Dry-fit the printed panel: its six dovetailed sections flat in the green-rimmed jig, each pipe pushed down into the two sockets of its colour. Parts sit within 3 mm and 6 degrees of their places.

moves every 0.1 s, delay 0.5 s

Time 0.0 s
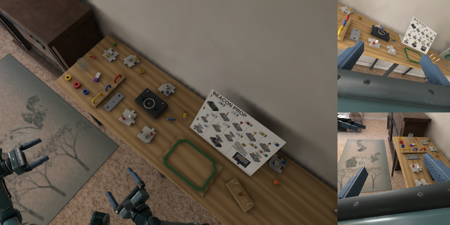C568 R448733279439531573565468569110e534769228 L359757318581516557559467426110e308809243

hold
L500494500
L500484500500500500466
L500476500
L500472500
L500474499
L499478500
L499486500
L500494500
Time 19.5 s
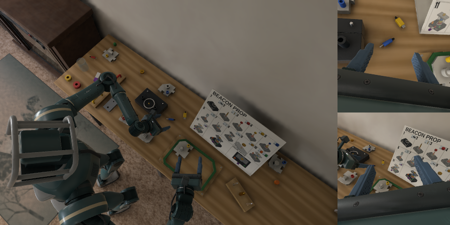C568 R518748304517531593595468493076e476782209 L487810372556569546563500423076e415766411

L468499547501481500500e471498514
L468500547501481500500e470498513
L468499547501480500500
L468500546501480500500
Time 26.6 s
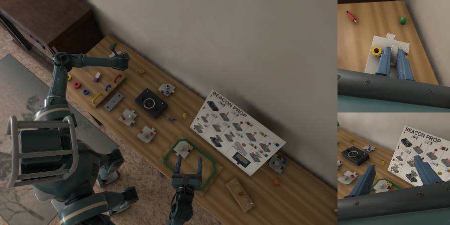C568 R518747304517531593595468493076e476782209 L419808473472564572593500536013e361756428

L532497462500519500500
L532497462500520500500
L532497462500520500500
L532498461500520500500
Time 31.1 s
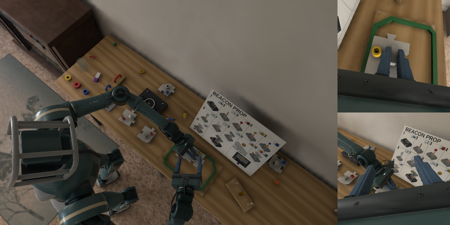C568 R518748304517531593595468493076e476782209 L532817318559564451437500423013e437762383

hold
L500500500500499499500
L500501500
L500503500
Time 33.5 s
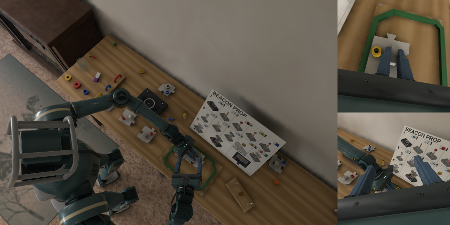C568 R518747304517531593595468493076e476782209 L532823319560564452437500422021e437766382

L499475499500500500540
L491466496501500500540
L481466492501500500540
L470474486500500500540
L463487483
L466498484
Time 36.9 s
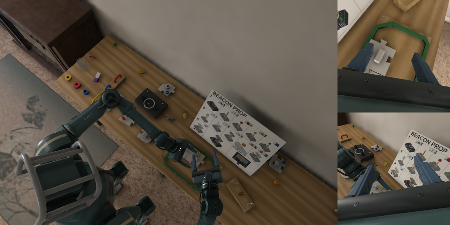C568 R534747310492531595593468519076e519782207 L528808314570564469460500408076e430748370

B504459541
B504459541
B504459541
B504459541
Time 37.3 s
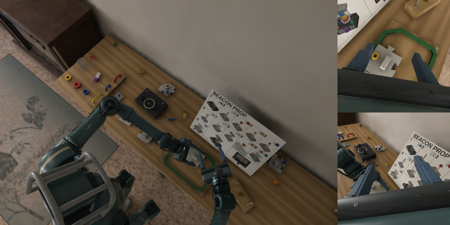C568 R540748313481531593590468529076e537782209 L534808317573564478471500404076e430748361

B504460540
B504461539
B504462538
B504463537
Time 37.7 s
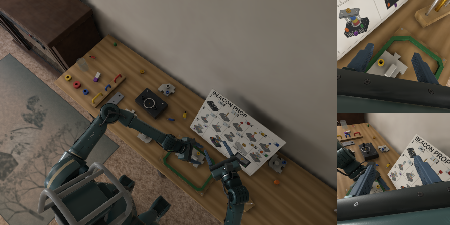C568 R546747317470531590586468540076e556782214 L540808320576564487483500402076e431748351

B504464536
B504465534
B503467533
B503469531
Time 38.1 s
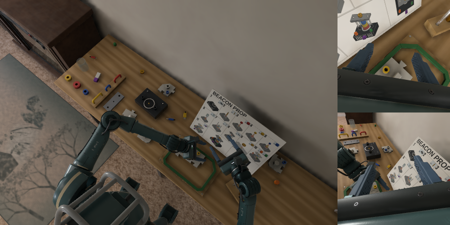C568 R551747322459531586581468550076e573782220 L544808324577564496494500400076e433748343

B503471530
B502472527
B502475525
B502477523
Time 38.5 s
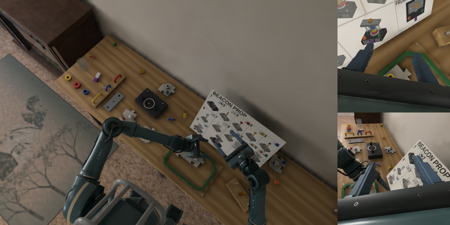C568 R555748327451531581575468558076e587782228 L549808328577564503504500400076e435748335

B502479520
B501482518
B501484516
B501487513
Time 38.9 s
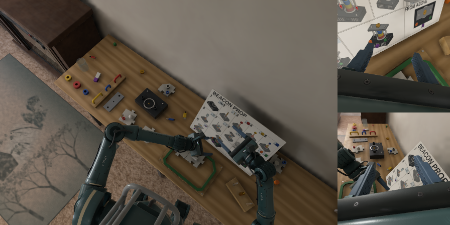C568 R558747331444531577570468564076e598782235 L551808332576564510512500401076e438748329

B501490510
B501493507
B500495504
hold
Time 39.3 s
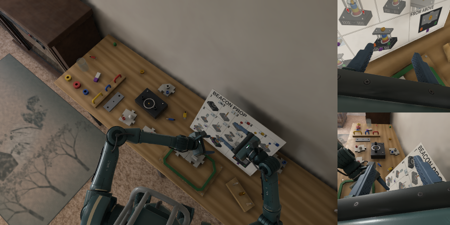C568 R560747334440531574567468567076e605782240 L553808334575564514518500402076e440748326

hold
hold
hold
hold
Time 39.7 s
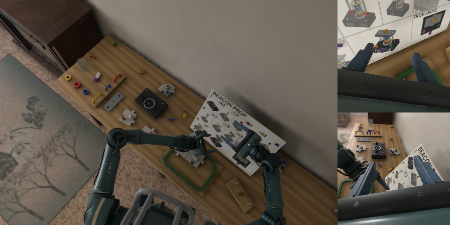C568 R560748335439531573565468569076e608782242 L554808335575564516520500402076e441748324

R515498495498504500484 L486499505500499500500
R532495489496508499500 L471498511500498501500
R545494484494511499500 L458498516500497501500
R550494483493513499500 L453498517500497501500e458491500
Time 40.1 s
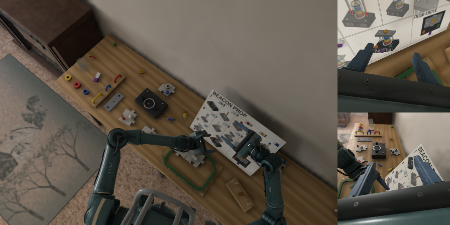C568 R560747335439531573565468569076e608782242 L554808335575564516520500402076e441748324

R554495482492514500500 L448499519499497501500e456487497
R555496481492514500500 L448498519499497501500e455487494
R555498481493514501500 L448499519499496501500e457491492
R554500482493514500500 L450499519499496501500e460492490
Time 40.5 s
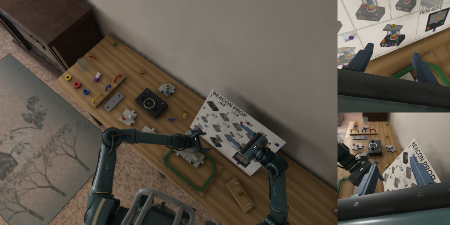C568 R572746331446535576571471564060e611778235 L543808339574565518523501403076e432747325

R555502481492514501500 L448500519499497502500e461494488
R555504480492514501500 L448500519500497501500e461497486
R553508481493514502500 L449501518500497501500
R553512481493514502500 L448501519499496501500
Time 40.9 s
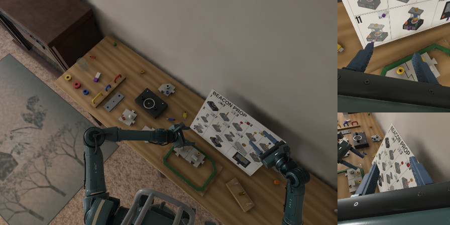C568 R595744323462544582583477551060e615771223 L522807347572566521528500404076e413742323

R550520483492514502500 L449502519499497501500
R546527485492514502500 L450503519499497501500
R534540489493514503500 L449503520500497501500
R521551494493514503500 L449504520500497501500
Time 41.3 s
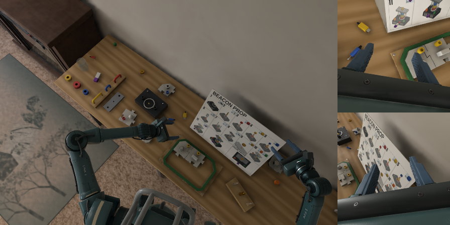C568 R618746315478552583592484535060e616766214 L500807356570567525533500405076e396741317

R510557499493514503500 L449505519500497501500
R504556501494514504500 L450505519499497501500
R502557501494514504500e488530496 L449506520499496501500
R502556500494514504500 L449506520500496501500e487505486
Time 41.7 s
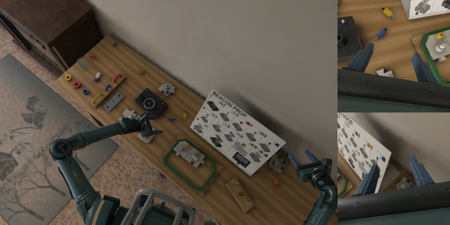C568 R636757309492560580598490517060e615770211 L478808364568568527538500407076e381747309

R502547501495511503500 L451508518500497501500e490503489
R501539500497507503500 L455509517500497501500
R500533501498504502500 L470514512
R500529501 L486517506500498501500
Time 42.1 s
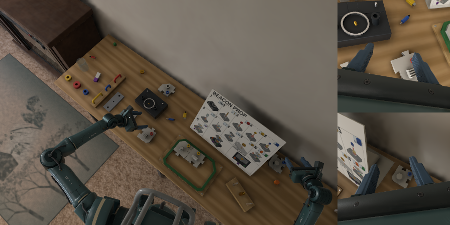C568 R639781308504567574600497498060e610783209 L456810372565569530542500409076e372752301

R500527501 L497512502
R500526500 L500505500
R500527500
R501526501
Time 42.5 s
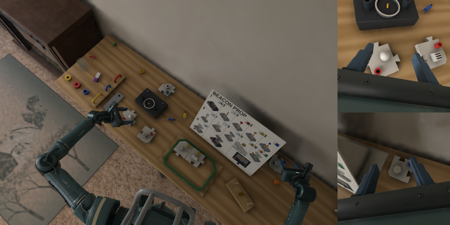C568 R639798309510571570599500486060e607790208 L438814379563570533546500411076e369754297

R500523501
R500519500
R500511500
hold
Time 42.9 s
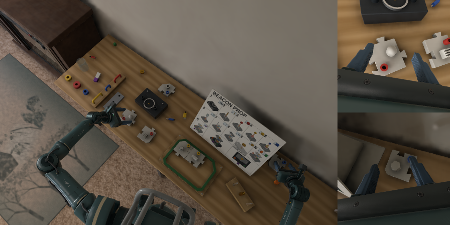C568 R639809309510571570599500486060e604795206 L437817379562571533547500412076e370755298

hold
hold
hold
R500504506500500499475
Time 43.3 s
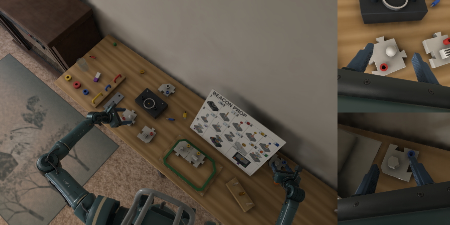C568 R640817309510571570599500486060e602798206 L438817379562571533547500412076e370755298

R500509512
R500511512
R500511509
R500511506
R500511504
R500507502
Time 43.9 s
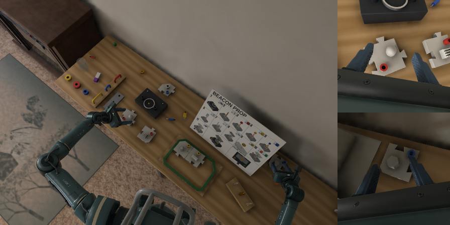C568 R640818311510571570599500486050e602798208 L438817379562571534547500412076e370755298

hold
R500500500
R500500500500501500465
hold
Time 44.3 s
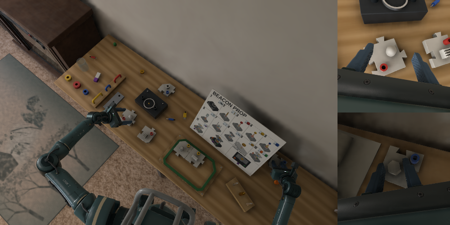C568 R640823314510571570599499486035e601799210 L438817379562571534547500412076e370755298

R500500500500500500500
hold
hold
hold
hold
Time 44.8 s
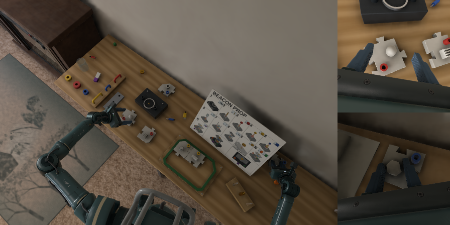C568 R640824315511571570599500485029e601800210 L438817379562571534547500412076e370755298

hold
R500488500e501499502
R499476498500499500500
R493466491500494500500
R486465482500488500500
R479465473500484500500
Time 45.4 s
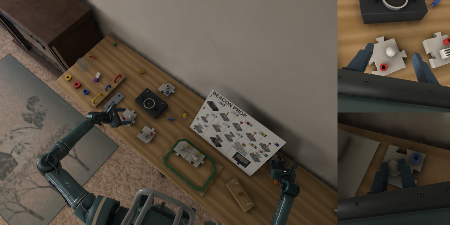C568 R640824315511571570599500485023e601800210 L438817379562571533547500412076e370755298

R474467466500482500500
R472468462500482500500e495499480
R471469461500482501500
R470469461499481501500
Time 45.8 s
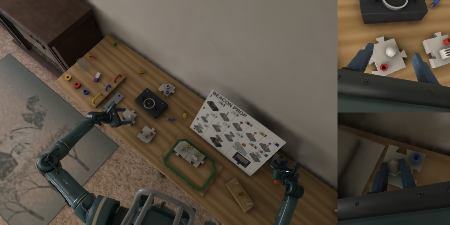C568 R637812311505571571600499493023e603796207 L438817379562571533547500412076e370755298

R468470462499481500500
R463473464500481500500
R458478467500482501500
R452484473500482501500
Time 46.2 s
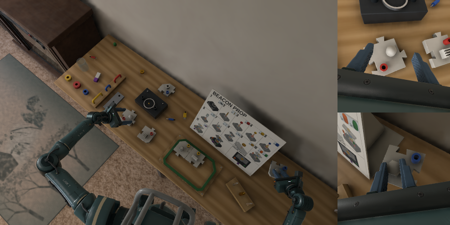C568 R626799296488571570598499518023e602794199 L438817379562571533547500412076e370755298

R447491481500482500500e496498488
R444500490499481500500e498496489
R442507497499481500500e498499494
R443513504500482501500e499502501
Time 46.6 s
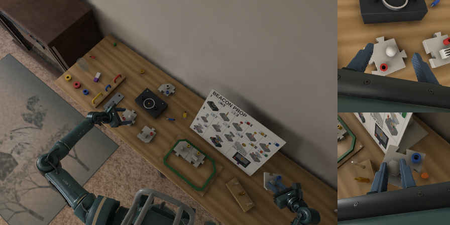C568 R611787281470571564590499543023e599795194 L438817379562571533547500412076e370755298

R445517508500482501500
R448519511500482500500
R449521514500482500500
R450522516500482500500
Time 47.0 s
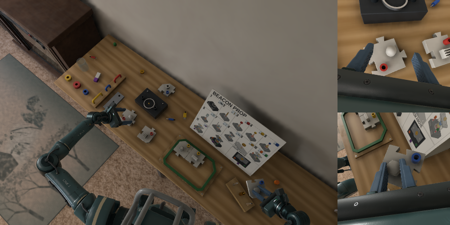C568 R588787276455572553576499565023e598795191 L438817379562571534547500412076e370755298

R450523516501482501500
R452522515501483501500e512495531
R454522514500484500500e505507540
R455522514500484500500e497517545
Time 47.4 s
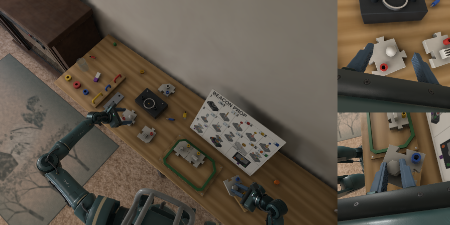C568 R566794280443572539557500582023e601793194 L438817379562571534547500412076e370755298

R457523514500484500500e490524545
R471523509501488500500
R486522504500493500500
R496514501500497500500
